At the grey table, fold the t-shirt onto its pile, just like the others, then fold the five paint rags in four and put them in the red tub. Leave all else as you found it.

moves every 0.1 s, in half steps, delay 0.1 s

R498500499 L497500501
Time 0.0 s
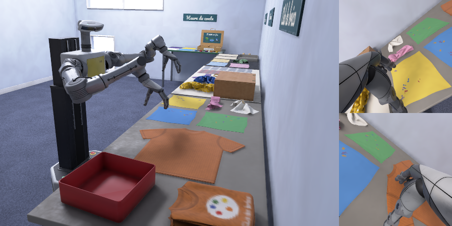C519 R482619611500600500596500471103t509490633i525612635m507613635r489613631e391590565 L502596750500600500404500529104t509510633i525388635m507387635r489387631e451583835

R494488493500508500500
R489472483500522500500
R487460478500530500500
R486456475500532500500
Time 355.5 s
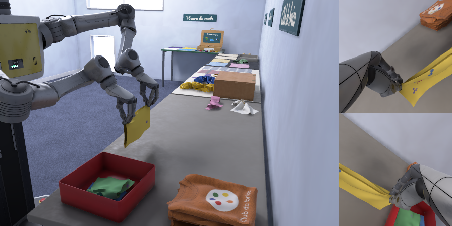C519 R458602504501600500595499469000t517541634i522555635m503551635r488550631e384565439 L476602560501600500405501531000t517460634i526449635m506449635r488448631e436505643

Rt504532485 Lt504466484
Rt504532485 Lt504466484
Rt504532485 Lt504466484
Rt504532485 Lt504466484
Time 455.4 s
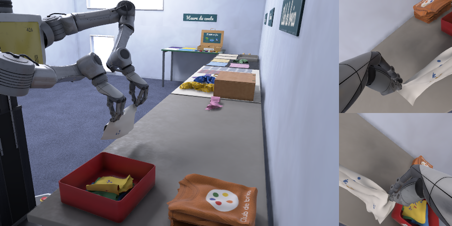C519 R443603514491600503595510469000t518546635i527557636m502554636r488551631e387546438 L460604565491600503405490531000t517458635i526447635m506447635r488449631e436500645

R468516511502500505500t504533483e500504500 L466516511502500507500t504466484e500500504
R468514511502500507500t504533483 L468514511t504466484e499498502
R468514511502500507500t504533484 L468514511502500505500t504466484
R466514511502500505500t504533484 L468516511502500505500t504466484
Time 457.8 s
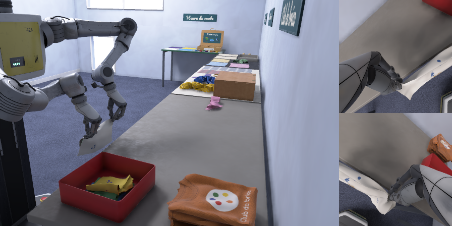C519 R412629525475597508592526470000t518546634i527557636m502554637r488551631e381567442 L429629577475596508408474530000t517458635i526447635m506447635r488449631e437523650

R496502499t504532484 Lt504466484
Rt504532484 Lt504466484
Rt504532484 Lt504466484
Rt504532484 Lt504466484
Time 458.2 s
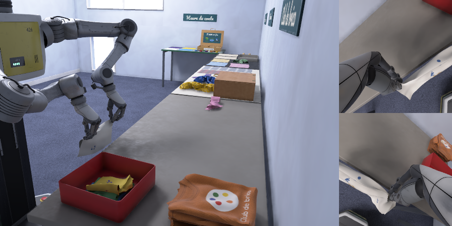C519 R412629525476597508592526470000t518546634i527557636m502554637r488551631e381567442 L429629577475596508408474530000t517458635i526447635m506447635r488449631e436523651

Rt504532484 Lt504466484
Rt504532484 Lt504466484
Rt504532484 Lt504466484
Rt504532484 Lt504466484
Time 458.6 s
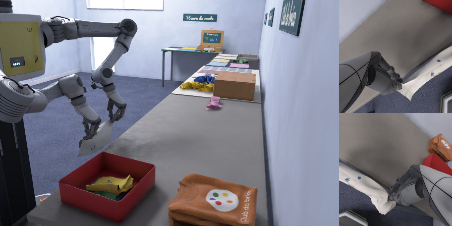C519 R412629525476597508592526470000t518546634i527557636m502554637r488551631e381567442 L429629577475597508408474530000t517458635i526447635m506447635r488449631e436523651

Rt504532484 Lt504466484
R497502497t504532484 Lt504466484
Rt504532484 Lt504466484
Rt504532484 Lt504466484
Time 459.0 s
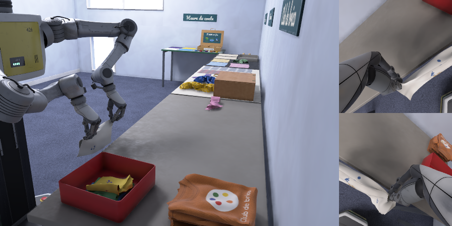C519 R412629525476597508592526470000t518546634i527557636m502554637r488551631e381567442 L429629577475597508408474530000t517458635i526447635m506447635r488449631e436523651

Rt504532484 Lt504466484
Rt504532484 Lt504466484
Rt504532484 Lt504466484
Rt504532484 Lt504466484
Rt504532484 Lt504466484
Rt504532484 Lt504466484
Rt504532484 Lt504466484
Rt504532484 Lt504466484
Rt504532484 Lt504466484
Rt504532484 Lt504466484
Rt504532484 Lt504466484
Rt504532484 Lt504466484
Rt504532484 Lt504466484
Rt504532484 Lt504466484
Rt504532484 Lt504466484
Rt504532484 Lt504466484
Rt504532484 Lt504466484
Rt504532484 Lt504466484
Rt504532484 Lt504466484
Rt504532484 Lt504466484
Rt504532484 Lt504466484
Rt504532484 Lt504466484
Rt504532484 Lt504466484
Rt504532484 Lt504466484
Rt504532484 Lt504466484
Rt504532484 Lt504466484
Rt504532484 Lt504466484
Rt504532484 Lt504466484
Rt504532484 Lt504466484
Rt504532484 Lt504466484
Rt504532484 Lt504466484
Rt504532484 Lt504466484
Rt504532484 Lt504466484
Rt504532484 Lt504466484
Rt504532484 Lt504466484
Rt504532484 Lt504466484
Rt504532484 Lt504466484
Rt504532484 Lt504466484
Rt504532484 Lt504466484
Rt504532484 Lt504466484
Rt504532484 Lt504466484
Rt504532484 Lt504466484
Rt504532484 Lt504466484
Rt504532484 Lt504466484
Rt504532484 Lt504466484
Rt504532484 Lt504466484
Rt504532484 Lt504466484
Rt504532484 Lt504466484
Rt504532484 Lt504466484
Rt504532484 Lt504466484
Rt504532484 Lt504466484
Rt504532484 Lt504466484
Rt504532484 Lt504466484
Rt504532484 Lt504466484
Rt504532484 Lt504466484
Rt504532484 Lt504466484
Rt504532484 Lt504466484
Rt504532484 Lt504466484
Rt504532484 Lt504466484
Rt504532484 Lt504466484
Rt504532484 Lt504466484
Rt504532484 Lt504466484
Rt504532484 Lt504466484
Rt504532484 Lt504466484
Rt504532484 Lt504466484
Rt504532484 Lt504466484
Rt504532484 Lt504466484
Rt504532484 Lt504466484
Rt504532484 Lt504466484
Rt504532484 Lt504466484
Rt504532484 Lt504466484
Rt504532484 Lt504466484
Rt504532484 Lt504466484
Rt504532484 Lt504466484
Rt504532484 Lt504466484
Rt504532484 Lt504466484
Rt504532484 Lt504466484
Rt504532484 Lt504466484
Rt504532484 Lt504466484
Rt504532484 Lt504466484
Rt504532484 Lt504466484
Rt504532484 Lt504466484
Rt504532484 Lt504466484
Rt504532484 Lt504466484
Rt504532484 Lt504466484
Rt504532484 Lt504466484
Rt504532484 Lt504466484
Rt504532484 Lt504466484
Rt504532484 Lt504466484
Rt504532484 Lt504466484
R501502498t504532484 L501502498t504466484
R508508495t504532484 L508508497t504466484
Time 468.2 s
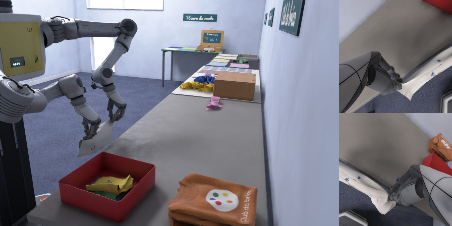C519 R412629525476597508592526470000t518547634i527557636m502554637r488551631e381567442 L429629577475597508408474530000t517458635i526447635m506447635r488449631e437523650

R514514492t504532484 L514514492t504466484
R516516491t504532484 L516516491t504466484
R518514492t504532484 L516514491t504466484
R518514492t504532484 L516514491t504466484
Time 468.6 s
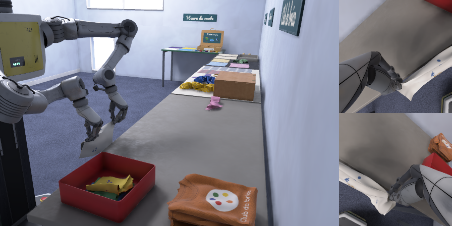C519 R415632523475597508592526470000t518547634i527557636m502554637r488551631e381567441 L432632575475596508408474530000t517458635i526447635m506447635r488449631e437525649

R518514492t504532484 L518514492t504466484
R519514490t504532484 L521512491t504466484e508496484
R521514491t504532484 L523512491t504466484e508496484
R521512489t504532484 L521512489t504466484e509498482
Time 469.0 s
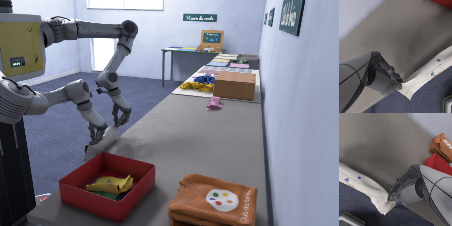C519 R420635522475597508592526470000t518547634i527557636m502554637r488551631e380567441 L437635574475596508408474530000t517458635i526447635m506447635r488449631e439525646

R523512490t504532484 L521512489t504466484
R523512490t504532484 L523510491t504466484
R521512491t504532484 L523512491t504466484
R521512491t504532484e506490500 L523512490t504466484
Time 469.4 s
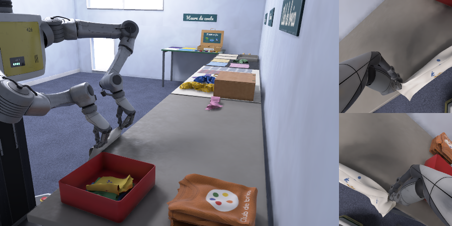C519 R425637520475597508592526470000t518547634i527557636m502554637r488551631e381567442 L441637572475596508408473530000t517458635i526447635m506447635r488449631e440526644

R523512490t504532484 L521512489t504466484
R526512488t504532484 L526510488t504466484
R528510487t504532484 L528510487501500498500t504466484
R531510486t504532484 L530510488t504466484
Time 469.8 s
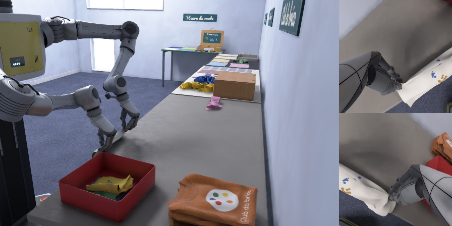C519 R431640518475597508592526470000t518547634i527557636m502554637r488551631e382566442 L448639569475596508408474530000t517458635i526447635m506447635r488449631e441527640

R531510486t504532484 L530510488t504466484e509498476
R530508488t504532484e506500502 L530510488t504466484e509494478
R530508488t504532484e509490505 L530510488t504466484
R530508488t504532484e510486508 L531508486t504466484
